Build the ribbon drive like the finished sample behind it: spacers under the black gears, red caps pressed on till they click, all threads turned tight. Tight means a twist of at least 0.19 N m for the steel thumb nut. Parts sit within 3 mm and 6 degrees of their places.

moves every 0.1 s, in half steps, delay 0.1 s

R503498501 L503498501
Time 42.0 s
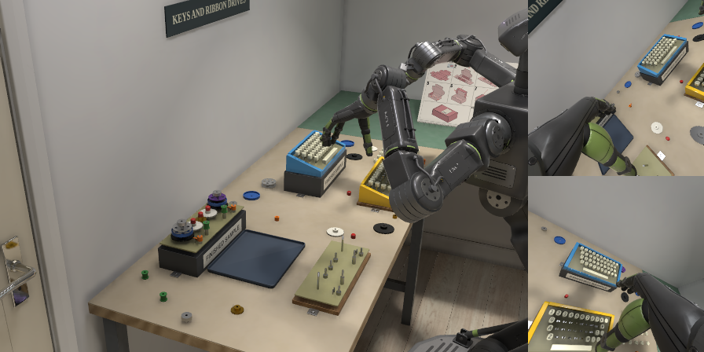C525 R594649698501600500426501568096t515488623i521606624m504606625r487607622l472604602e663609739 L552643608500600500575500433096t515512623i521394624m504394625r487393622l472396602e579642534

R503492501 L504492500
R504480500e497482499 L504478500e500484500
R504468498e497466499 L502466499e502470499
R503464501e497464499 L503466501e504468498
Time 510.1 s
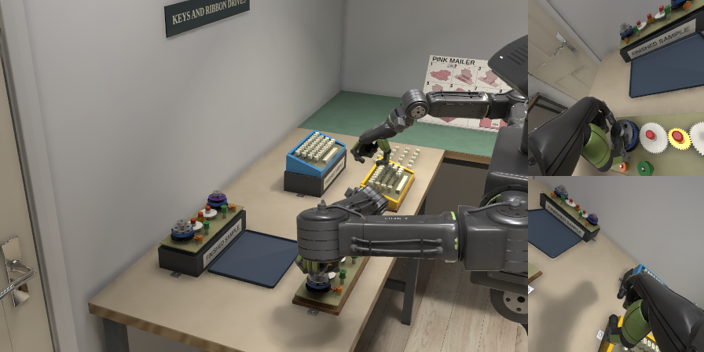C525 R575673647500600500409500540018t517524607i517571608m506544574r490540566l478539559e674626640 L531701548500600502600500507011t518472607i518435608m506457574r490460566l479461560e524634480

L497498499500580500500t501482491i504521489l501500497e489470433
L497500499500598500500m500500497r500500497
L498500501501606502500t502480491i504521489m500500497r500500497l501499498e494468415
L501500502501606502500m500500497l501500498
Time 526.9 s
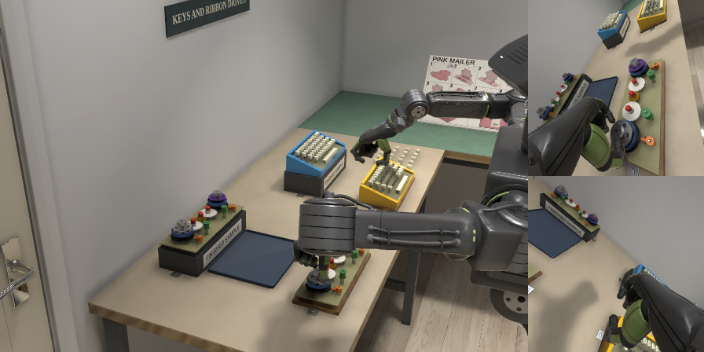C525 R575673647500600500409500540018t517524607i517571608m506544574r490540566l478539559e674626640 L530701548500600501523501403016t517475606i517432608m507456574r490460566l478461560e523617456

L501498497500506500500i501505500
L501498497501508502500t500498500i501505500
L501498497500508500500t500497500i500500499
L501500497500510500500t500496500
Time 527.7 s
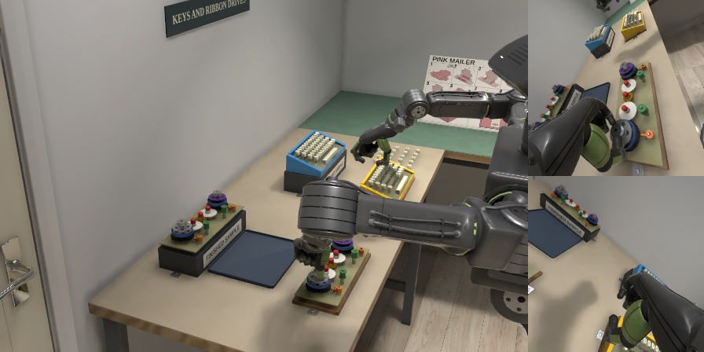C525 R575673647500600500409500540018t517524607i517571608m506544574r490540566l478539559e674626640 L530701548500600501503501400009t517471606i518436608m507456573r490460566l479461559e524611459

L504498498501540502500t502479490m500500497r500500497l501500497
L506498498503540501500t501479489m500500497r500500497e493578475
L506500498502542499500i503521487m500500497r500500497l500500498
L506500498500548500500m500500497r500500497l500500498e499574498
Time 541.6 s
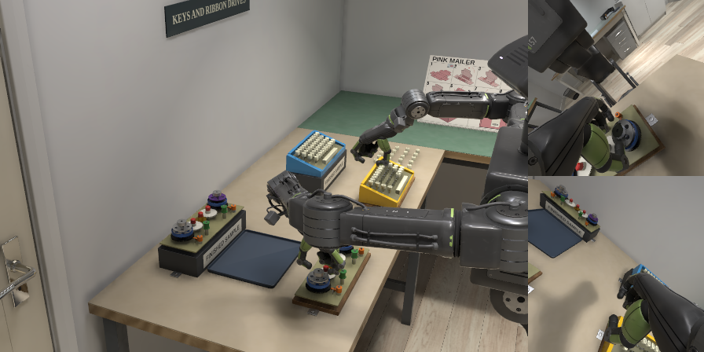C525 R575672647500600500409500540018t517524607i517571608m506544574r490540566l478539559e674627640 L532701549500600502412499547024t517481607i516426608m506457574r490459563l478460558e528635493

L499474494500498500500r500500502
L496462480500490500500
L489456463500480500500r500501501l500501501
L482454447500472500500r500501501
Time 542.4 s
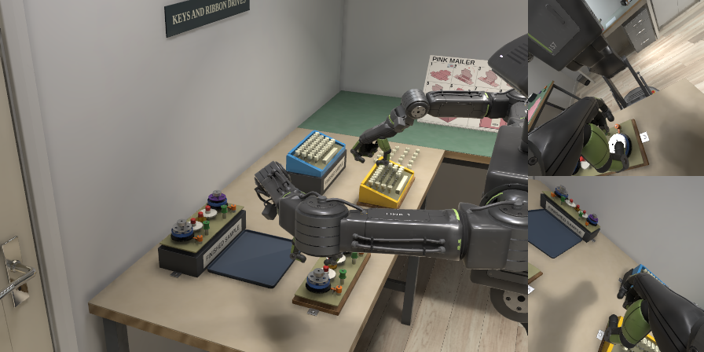C525 R575672646500600500409500540018t517524607i517571608m506544574r490540566l478539559e674626640 L526687536500600502402499522024t517480607i516426608m506457574r490460566l478461560e523627473

L478464438500464500500
L477468436498464501500
L477470436500464500500e509482424
L477472436499464498500
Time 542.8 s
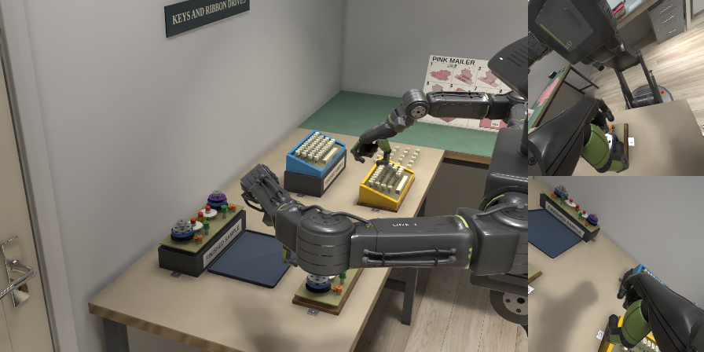C525 R575672647500600500409500540018t517524607i517571608m506544574r490540566l478539559e674627640 L521680522499600501400499495024t517480607i516426608m506457574r490460566l478461560e523625455

L477472436499466498500
L477476436500466500500
L477476436500464500500
L478480438499466498500
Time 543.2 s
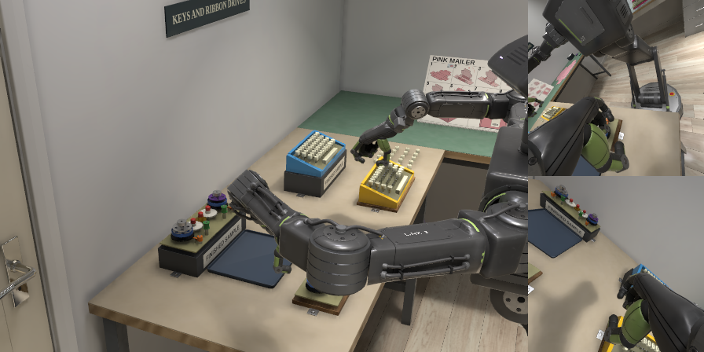C525 R575673647500600500409500540018t517524607i517571608m506544574r490540566l478539559e674626640 L516674509500600500405500469024t517480607i516426608m506457574r490460566l478461560e527622439

L478484444499470498500
L482490453500474500500e522494456
L487496464500478500500e518496466
L492504475500486500500e511500480
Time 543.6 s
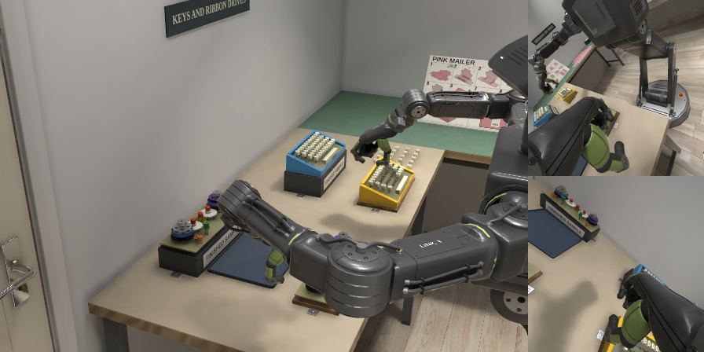C525 R575672646500600500409500540018t517524607i517571608m506544574r490540566l478539559e674626640 L511671497500600500415500447024t517480607i516426608m506457574r490460566l478461560e532622427

L496510484498492501500
hold
L501500497500500500500
hold
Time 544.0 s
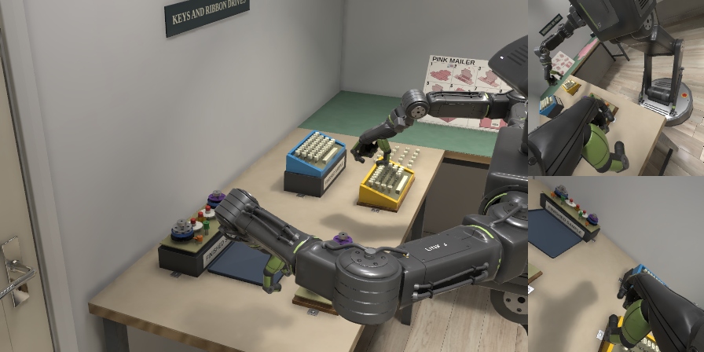C525 R575672646500600500409500540018t517524607i517571608m506544574r490540566l478539559e674626640 L509672493500600500419500441024t517480607i516426608m506457574r490460566l478461560e534622424

hold
hold
hold
hold
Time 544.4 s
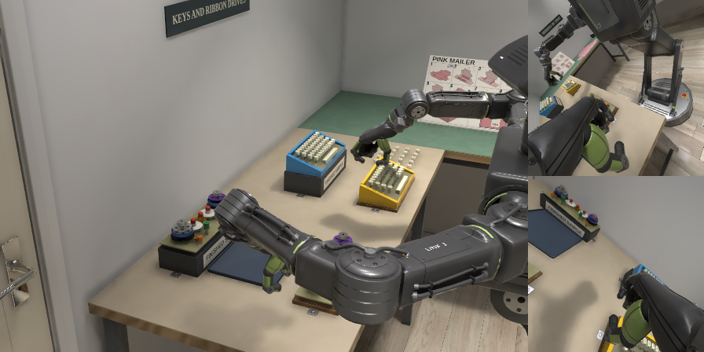C525 R575672646500600500409500540018t517524607i517571608m506544574r490540566l478539559e674626640 L509672493500600500419500441024t517480607i516426608m506457574r490460566l478461560e534622424

hold
hold
hold
hold
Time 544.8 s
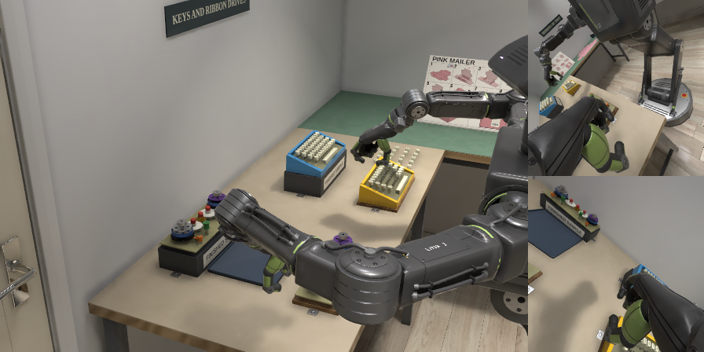C525 R575672646500600500409500540018t517524607i517571608m506544574r490540566l478539559e674626640 L509672493500600500419500441024t517480607i516426608m506457574r490460566l478461560e534622424

done
